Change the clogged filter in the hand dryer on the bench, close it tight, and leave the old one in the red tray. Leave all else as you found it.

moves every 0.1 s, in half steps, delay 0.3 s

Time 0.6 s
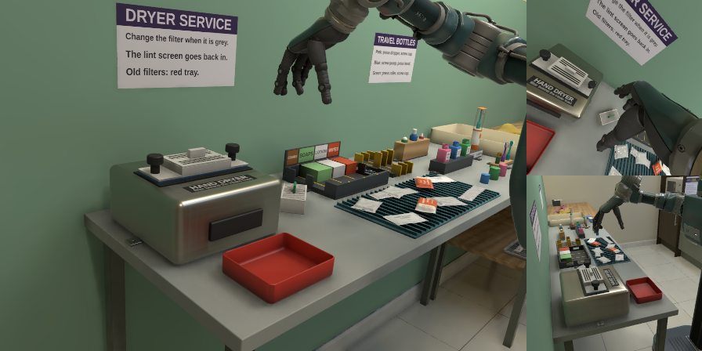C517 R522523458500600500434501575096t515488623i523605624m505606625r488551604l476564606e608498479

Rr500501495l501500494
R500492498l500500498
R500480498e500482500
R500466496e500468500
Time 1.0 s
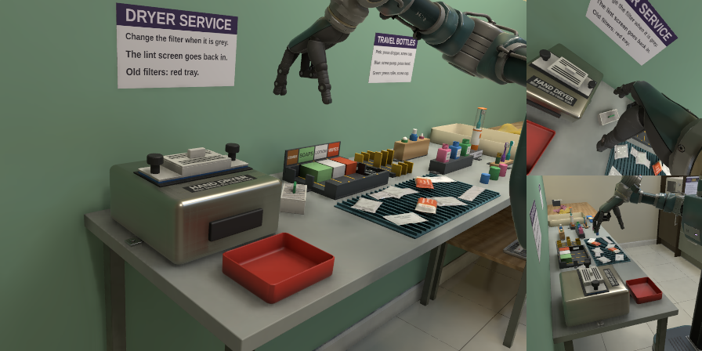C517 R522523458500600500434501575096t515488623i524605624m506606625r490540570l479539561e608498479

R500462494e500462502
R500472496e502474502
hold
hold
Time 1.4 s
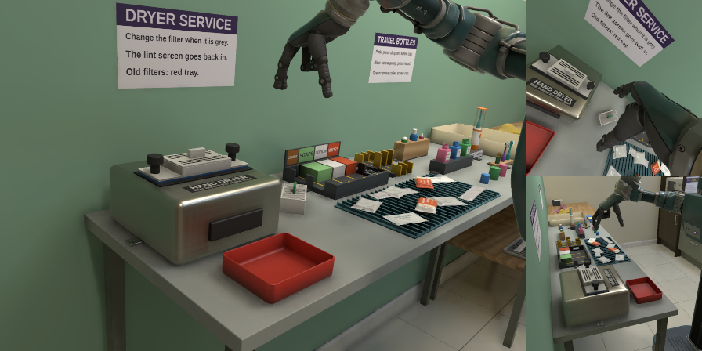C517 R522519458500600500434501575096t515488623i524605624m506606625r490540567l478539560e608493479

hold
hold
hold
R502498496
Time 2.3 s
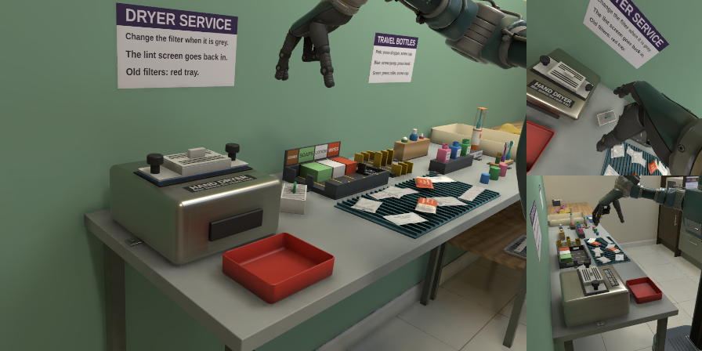C517 R523516458500600499434501575096t515488623i524605624m506606625r490540567l478539560e608491479

R521498511502504500500 B502504509
R523498513502504500500 B502505511
R527498516500504500500 B502505512
R531500518500506500500 B502506514
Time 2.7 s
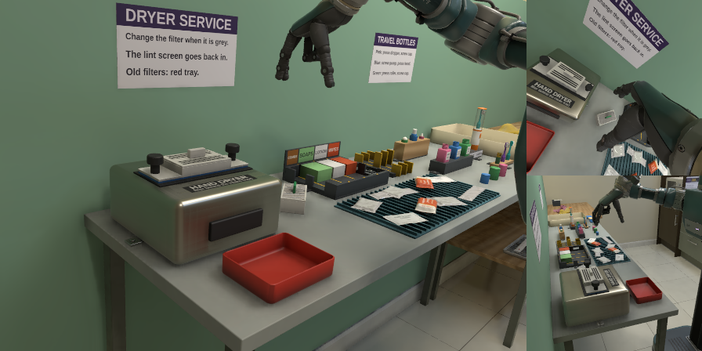C517 R523516458500600500434500575096t515488623i524605624m506606625r490540567l478539560e608491480

R535500518500506500500 B503506515
R537500520500506500500 B503507516
R539498521500508498500 B503508517
R542500525500508498500 B503509518
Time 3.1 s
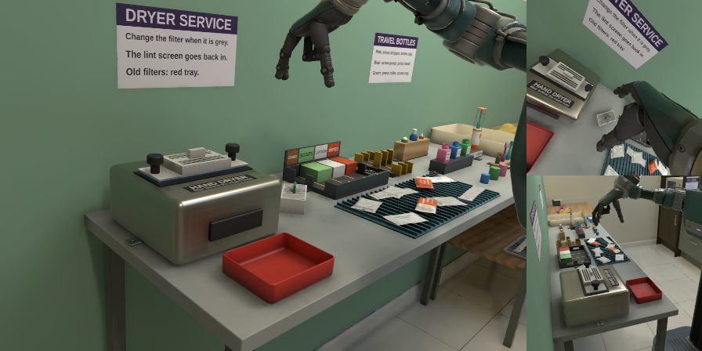C517 R523516459500600500434500575096t515488623i524605624m506606625r490540567l478539560e608492481

R544498525502508500500 B503509520
R546500527502508500500 B503509521
R550498529500510500500 B503509522
R552498531500510500500 B504510522
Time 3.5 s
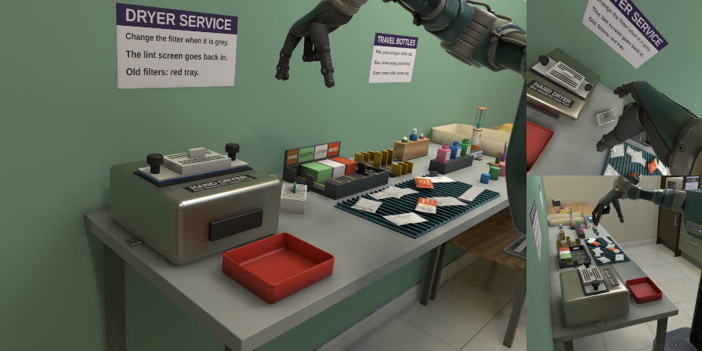C517 R523516459500600500434501575096t515488623i524605624m506606625r490540567l478539560e607493481

R554498531500508500500 B504510523
R554500533500508498500 B504511524
R556500532500510498500 B504511525
R558498534502512500500 B504512525
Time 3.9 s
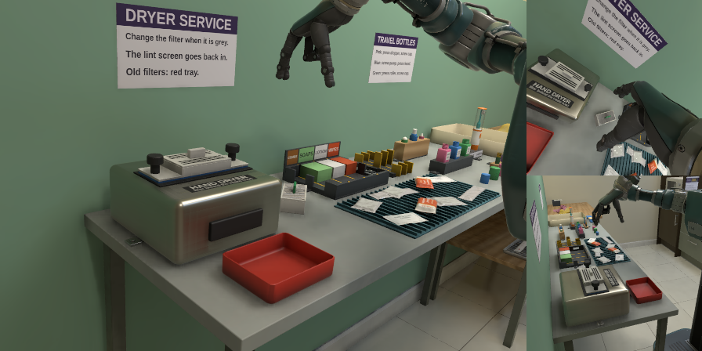C517 R523516459500600500434500575096t515488623i524605624m506606625r490540567l478539560e606495481

R560498534502510500500 B505511525
R560498536502510500500 B505512526
R560498536500510498500 B505511526
R560500536500512498500 B504512527
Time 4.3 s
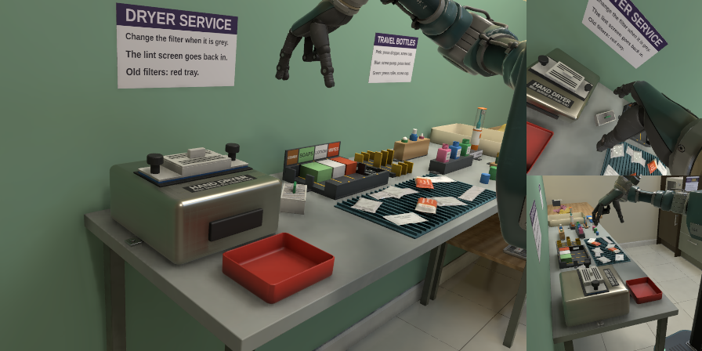C517 R523516459500600500434500575096t515488623i524605624m506606625r490540567l478539560e606497480

R562498534500512500500 B504512526
R562498534502512500500 B504512527
R562498534502510500500 B504512526
R560498536500510498500 B504512527
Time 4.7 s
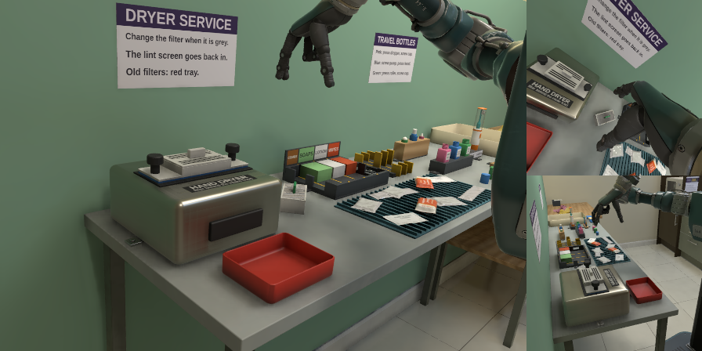C517 R523516459500600500435500576096t515488623i524605624m506606625r490540567l478539560e606499477

R560498536500510498500 B505512526
R558498534500510500500 B505511526
R558500534500510500500 B504511525
R558498534500510500500 B504511525
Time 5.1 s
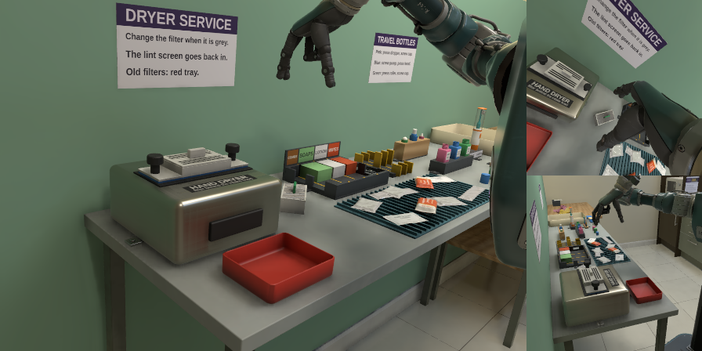C517 R523516459501600500434501575096t515488623i524605624m506606625r490540567l478539560e607501474

R558496532502510500500 B504511525
R556498530502510498500 B504511524
R552500531500510498500 B504510523
R552498529500510500500 B504510522
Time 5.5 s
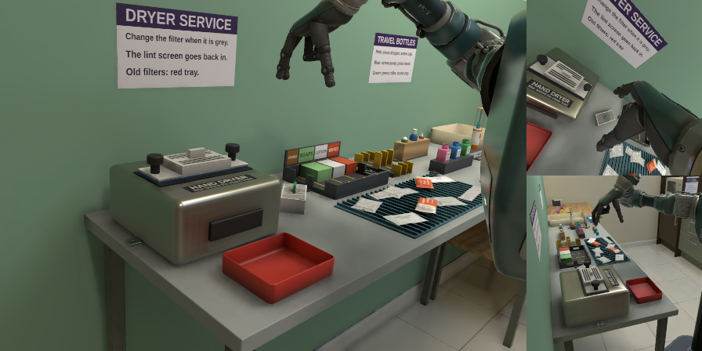C517 R523516459500600500434500575096t515488623i524605624m506606625r490540567l478539560e608504469

R550498529500510500500 B504509521
R548498527502508500500 B503509520
R544498525502508500500e545514483 B503508519
R542498523500508500500e545514481 B503508518
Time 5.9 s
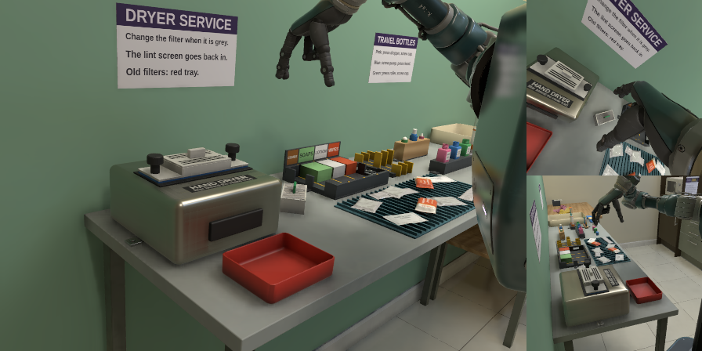C517 R523516459500600499435501576096t515488623i524605624m506606625r490540567l478539560e608506464

R539498521500506500500e541514479 B503508517
R537498520500506498500e537512482 B503507516
R533498518500506498500 B502506514
R529498516500506500500 B502506513
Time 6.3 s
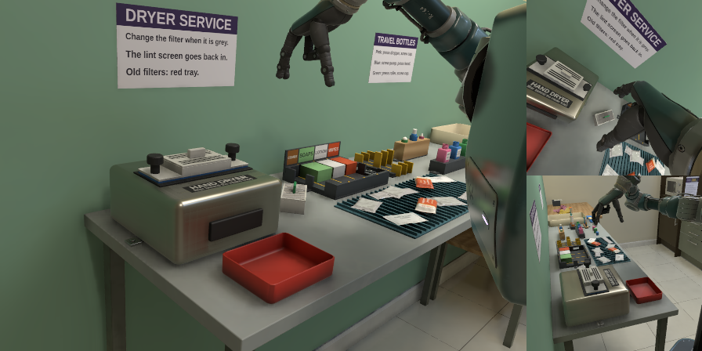C517 R523516459500600500434500576096t515488623i524605624m506606625r490540567l478539560e608508459

R527500516 B502505511
R525498510502504500500 B502505510
R519498509 B502504509
R517500509500504500500 B501503508
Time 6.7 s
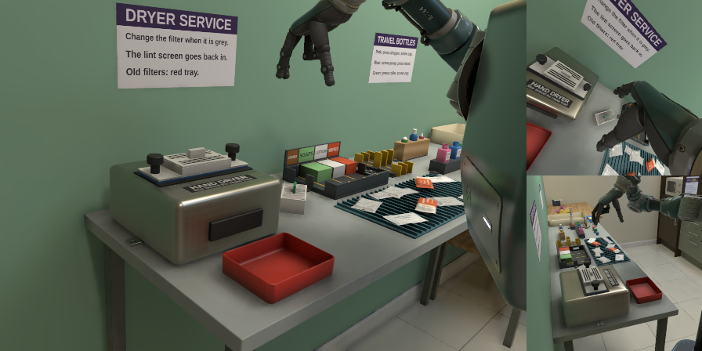C517 R523516459500600499434501575096t515488623i524605624m506606625r490540567l478539560e608510455

R512498507 B501502506
R510498505500502500500 B501502504
hold
R502500498
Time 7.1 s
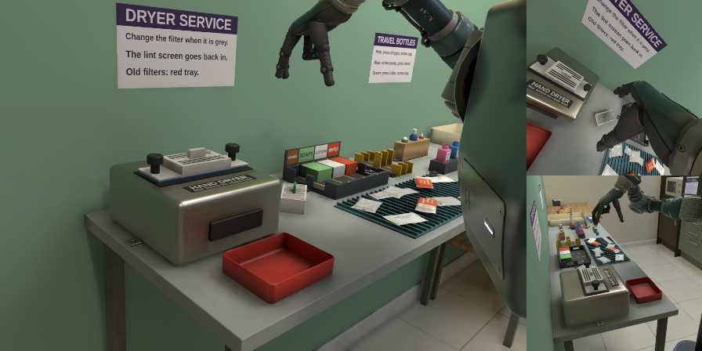C517 R523516459500600500434501575096t515488623i524605624m506606625r490540567l478539560e608511453

hold
R502500498
hold
hold
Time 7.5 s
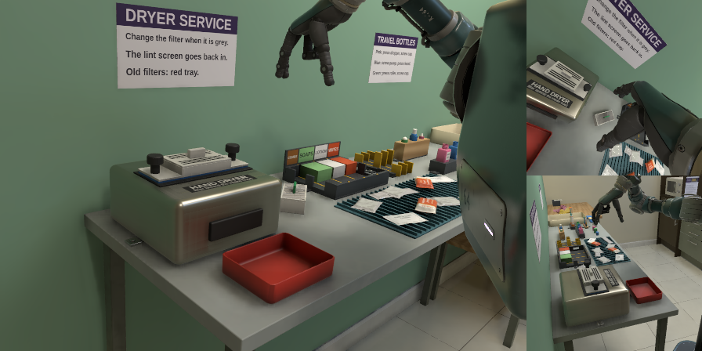C517 R523516459500600500434500575096t515488623i524605624m506606625r490540567l478539560e608511453

hold
R494504498500524502500t500505501i500491501m500494500
R490508501502544502500t500511501i500486501m500489500
R488508501502546502500t500511501i500486500m500488500
R490506501502534500500t500513500i500489500m500488500
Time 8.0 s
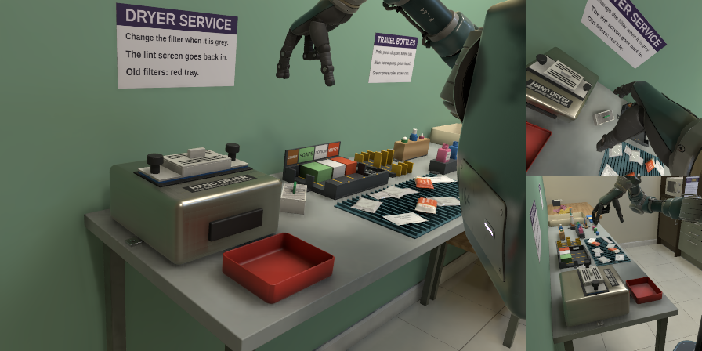C517 R522517459500600499442500582096t515490624i524600625m506603625r490540567l478539560e607511453

R494504500500526500500t500512500i500488500m500488500
R496504500500524500500t500513500i500487500m500488500
R496504498500524502500t500513500i500488500m500488500
R494504498500524500500t500511500i500495500m500489500
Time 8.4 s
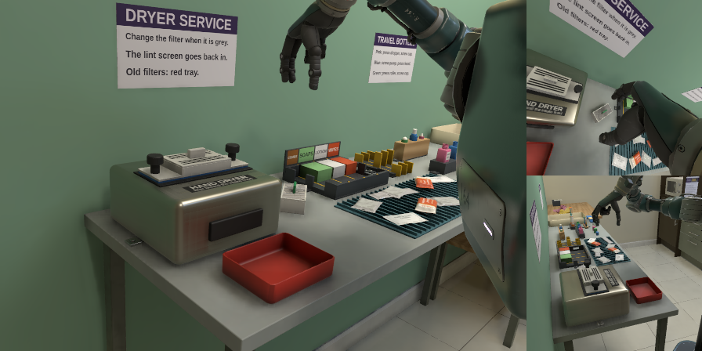C517 R521518460500600500461500592068t515504624i524586625m506590625r490540567l478539560e601508456

R494504498500524500500t500503500i500497500m500495500
R494504498500524500500t500502500m500496500
R496504500500524500500i500498500r500500499e502458496
R496504498500524500500t499500500i500499500e502450496
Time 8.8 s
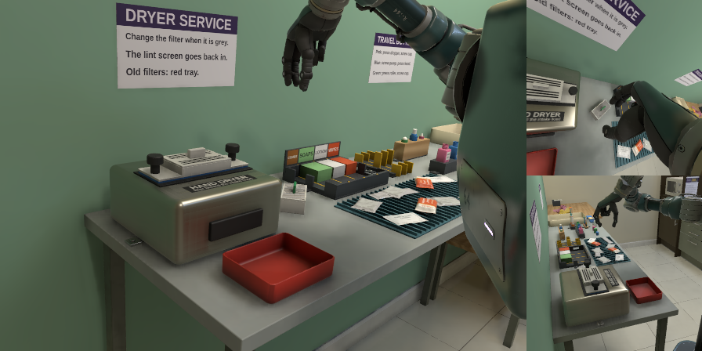C517 R519519460500600500478500597044t515517624i524575625m506576625r490540567l478539560e596506458

R494504498500524500500t500503500i500498500m500498500e498450496
R494506498502524500500t501514498i500494499m500493498r500500498l501500498e494454496
R494506500500526500500t500502500i500501500m501500500r501500500l501500500
R494504500500526500500i500502500m500502500r500500501
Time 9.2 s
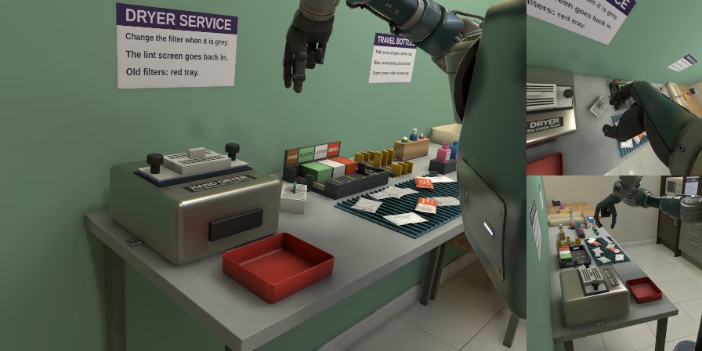C517 R518520460500600500495500600042t515517624i524574625m506574625r490540566l478539560e595498458

R494504498500526500500m500504501r500500501l500500501e490454495
R494506498500526500500e488452493
R494504498500526500500e486456493
R494504498500526500500e482460493
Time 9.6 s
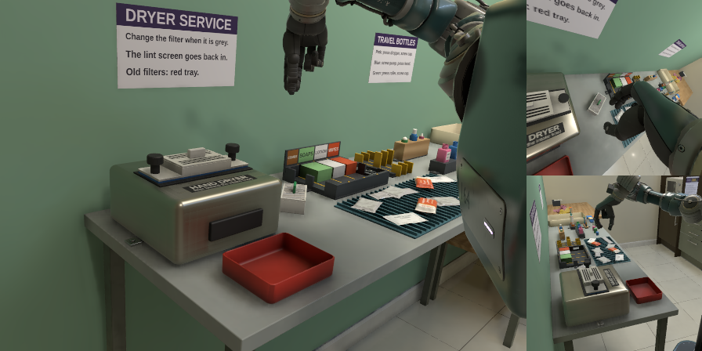C517 R517521461500600500515500599039t515520624i524574625m506574625r490540566l479539560e591490457

R494506498500526500500e480462493
R490510501500540500500e467430482
R488512503500560500500e448396467
R484514501502572500500e427382453
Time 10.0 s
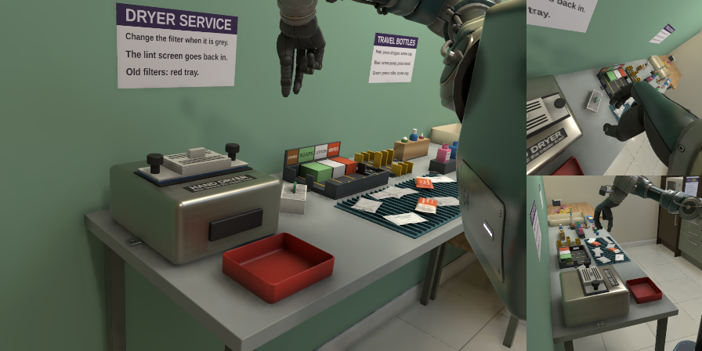C517 R516522461500600500531500595040t515519624i524574625m506574625r490540566l479539560e587481456

R482518503500586500500e404384440
R478524505500604500500e386416445
R475524510502620500500e388468471
R475528510502624500500e404512498
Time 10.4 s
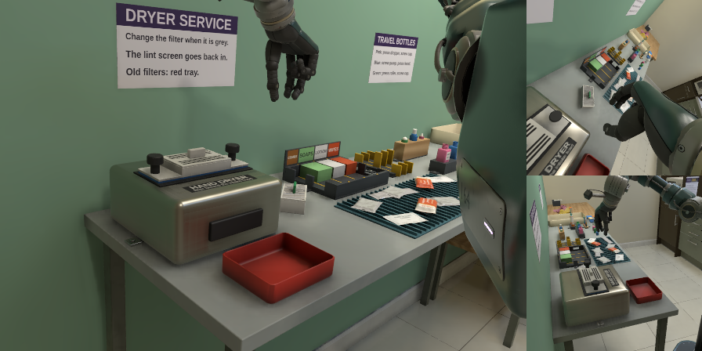C517 R513525462501600500572500569040t515519624i524574625m506574625r490540566l479539560e573458447

R477526510502626500500
R476526506502626502500
R476524504502626502500
R476526504502624500500
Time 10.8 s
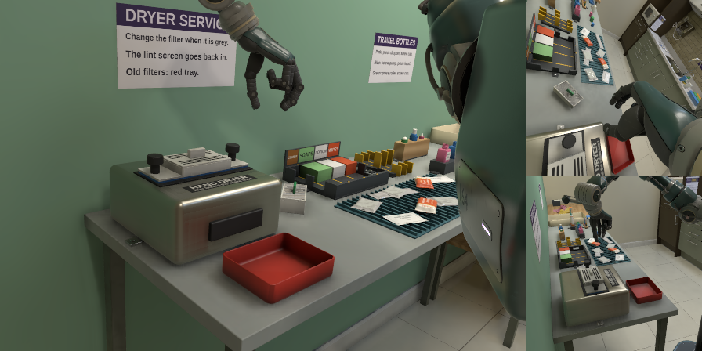C517 R506531465501600500600499491040t515519624i524574625m506574625r490540566l479539560e553456443

R476526506502624500500
R474526506504626500500
R474526506504626502500e548528527
R474526504504626502500
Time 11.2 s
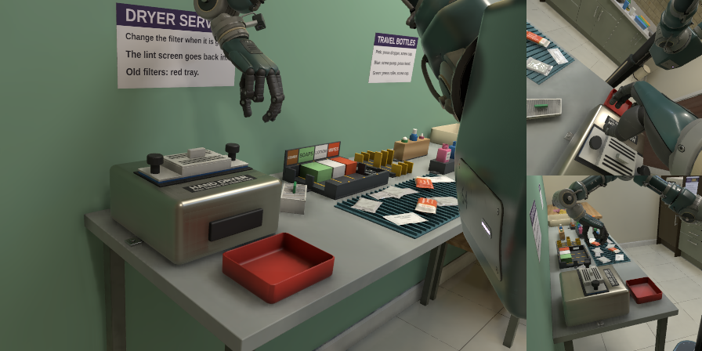C517 R500536466501600500557500418040t515519624i524574625m506574625r490540566l479539560e548463447

R474524502502622502500
R474522500502618502500
R478520499502602502500
R484516499502578502500
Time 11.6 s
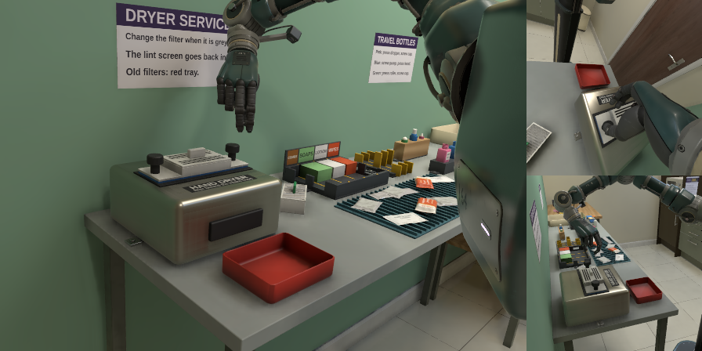C517 R495541469501600500474500404040t515519624i524574625m506574625r490540566l479539560e559465451

R490510499502548502500
hold
hold
hold
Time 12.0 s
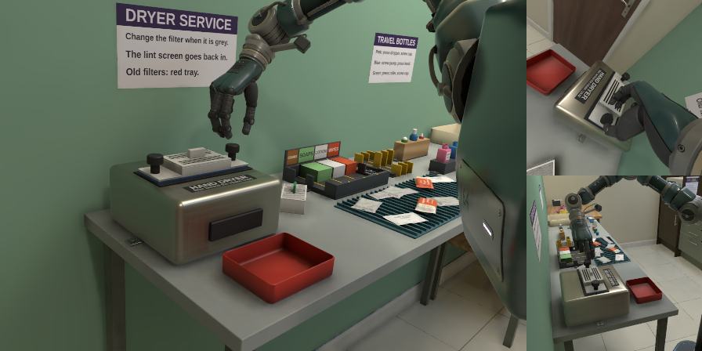C517 R491544470500600499426500433040t515519624i524574625m506574625r490540566l479539560e567461449

R504498496500500500500
hold
R502498496
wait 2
R502498496
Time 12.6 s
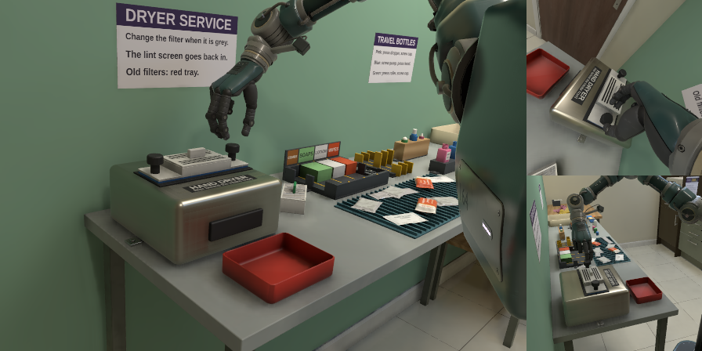C517 R491545470500600499424500435040t515519624i524574625m506574625r490540566l479539560e568461449

R504498494
hold
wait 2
R496502504t500501500i500499500m500499500
R493508509
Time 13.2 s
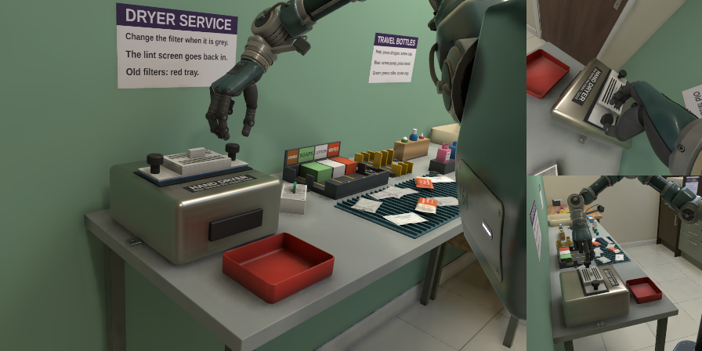C517 R491545470500600499424500435040t515519624i524574625m506574625r490540566l479539560e568461448

R494518506
R498528502
R502532498
R504528496
R502516496
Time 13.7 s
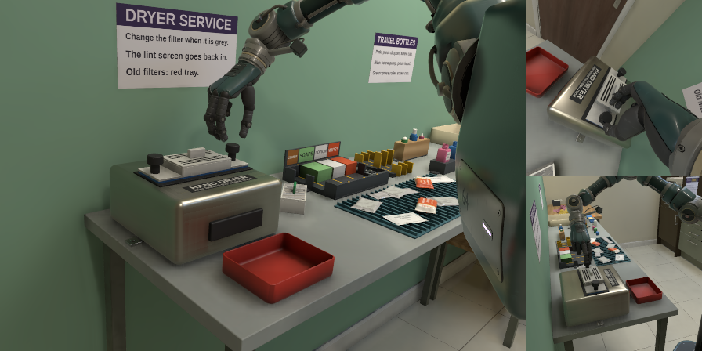C517 R489548471500600499424500435038t515520624i524573625m506573625r490540566l479539560e566464450

R502506496
hold
hold
hold
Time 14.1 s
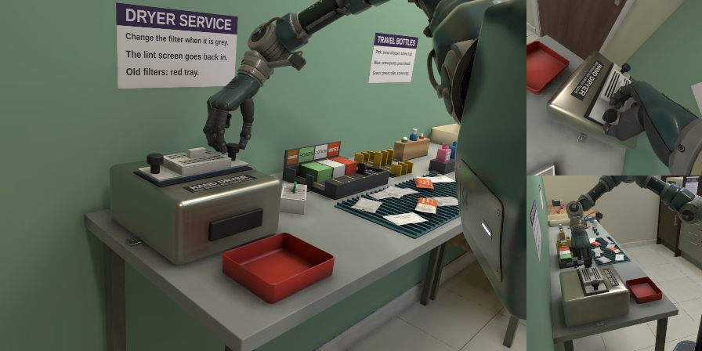C517 R490552471500600499424500435038t515520624i524573625m506573625r490540566l479539560e565466451

R502500498t500505500i500496500m500495500
R502502498
Rt500505500i500496500m500495500
Rt500499500i500496500m500495500
Rt500499500i500496500m500495500
Ri500496500m500495500
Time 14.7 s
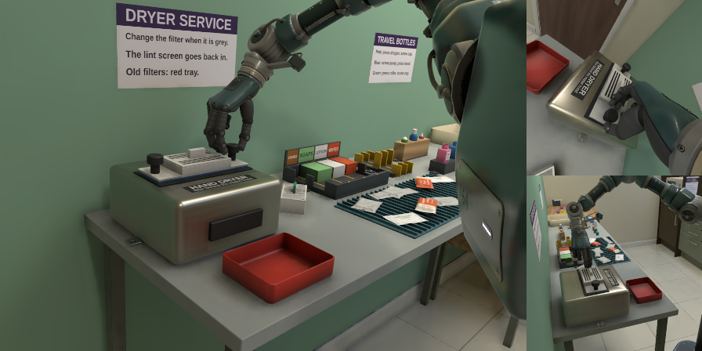C517 R490553471500600499424500435031t515524624i524570625m506569625r490540566l479539560e565466451

Ri500496500m500495500
Ri500496500m500495500
Ri500496500m500495500
Ri500495500m500500499
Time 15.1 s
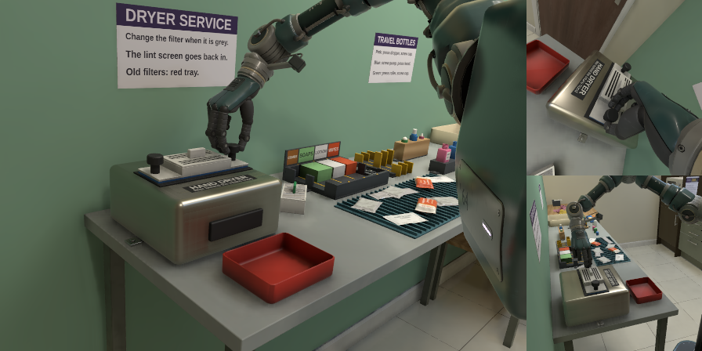C517 R490553471500600499424500435026t515523625i524565625m506564625r490540566l479539560e565466451

Ri500495500m500501499
R504498498500492500500t501508499i500498499m500495498
R502498500500452502500t502521495i498493497m500489496r500500497l500500498
R502498500500410502500t502527491i498489495m499486494l501500497e433544516
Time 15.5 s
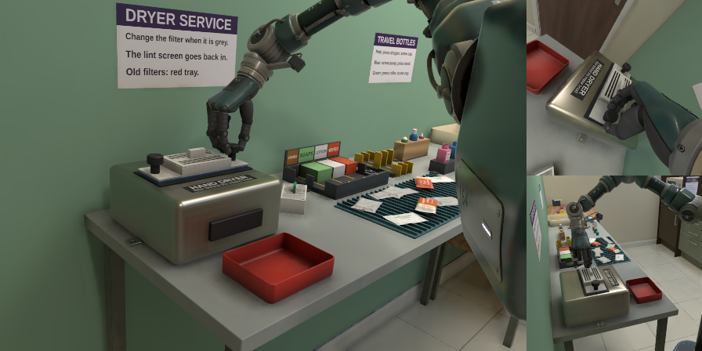C517 R489553471500600499424500435024t515522625i524561626m506562625r490540566l479539560e565466451

R502498502498386500500t501525492i498488495r500500497
R500496500498378500500t500526491i498485494m499485493r500500497l501501497
R500494500496378500500t500528489i497483493m500483492r500500497
R500494500498378500500t500531488i496481493m500481491r500500497l500500498
